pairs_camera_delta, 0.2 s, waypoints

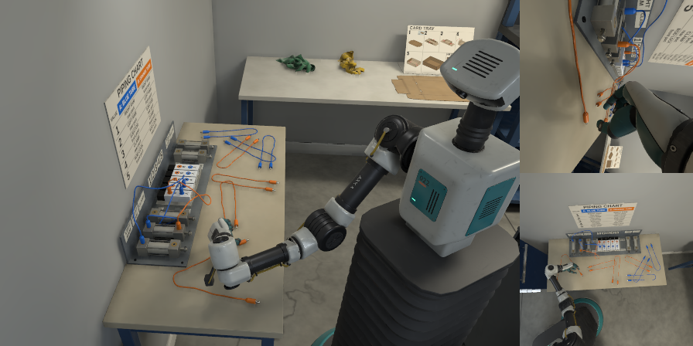R -87 206 1269, 49 14 86, -77 -41 50, 14, tips 15 26 124, 15 67 125, 6 43 74, -10 40 66, -22 39 59. Base. Camera 1864, 2 -79 -61

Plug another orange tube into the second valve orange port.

position x=+6 y=+6 z=+13 rotation rx=+1.3 ry=+4.3 rz=+1.8 grip=+1 thumb thumb_x=+0 thumb_y=+0 thumb_z=+0 index index_x=-1 index_y=+0 index_z=+0 middle middle_x=+0 middle_y=+0 middle_z=+0 ring ring_x=+0 ring_y=+0 ring_z=+0 little little_x=+1 little_y=+0 little_z=+0 | base forward=+0 left=+0 turn_left=+0.0
